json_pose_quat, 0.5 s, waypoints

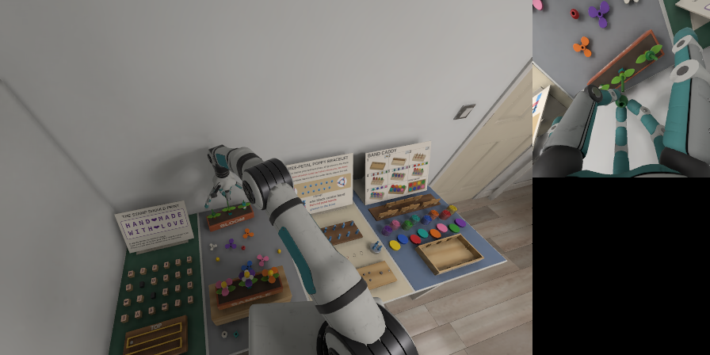R 684 334 198, 0 0 -100, 96 28 0, 16, tips 0 -16 146, 101 -33 138, 10 14 146, -9 12 146, -101 -32 138. Base. Camera 24 185 1009, 69 -4 -73, -5 -100 0
{"arm": {"position": [0.684, 0.334, 0.198], "rotation": [0.002, 0.599, 0.801, 0.000], "gripper": 0.016, "thumb": [0.000, -0.016, 0.146], "index": [0.101, -0.033, 0.138], "middle": [0.010, 0.014, 0.146], "ring": [-0.009, 0.012, 0.146], "little": [-0.101, -0.032, 0.138]}, "base": [0.000, 0.000, 0.000]}

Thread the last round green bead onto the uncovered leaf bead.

{"arm": {"position": [0.680, 0.338, 0.187], "gripper": 0.001, "thumb": [0.000, -0.013, 0.145], "index": [0.100, -0.033, 0.138], "middle": [0.009, 0.012, 0.146], "ring": [-0.007, 0.011, 0.145], "little": [-0.102, -0.033, 0.139]}}
